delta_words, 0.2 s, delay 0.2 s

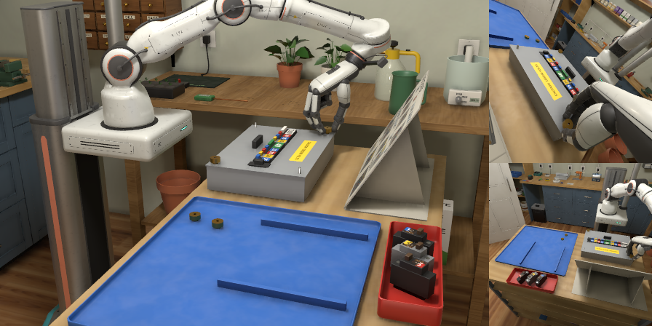R 238 503 1589, -1 100 -1, -99 -1 -13, 18, tips 19 45 177, 34 85 178, 9 85 177, -14 60 80, -31 60 72. Base. Camera 599, -1 36 93, 100 2 0

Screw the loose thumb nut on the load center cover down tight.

R left 1 near 1 tipaway 1 ccw 42 open 9t500494500i500505500m500506500r500498503l500499502 B500500500
